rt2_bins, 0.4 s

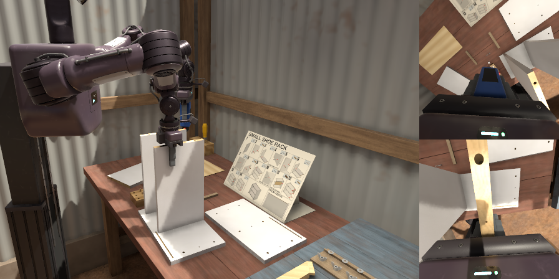R 377 -18 292, 0 1 -100, 37 -93 -1, 16. L 450 273 381, 1 0 -100, -25 -97 -1, 42. Base. Camera 371 -1056 711, 13 94 -31, 99 -14 1

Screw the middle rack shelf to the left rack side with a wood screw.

0 139 126 146 155 138 104 255 127 127 129 128 128 128 181 128 128 128
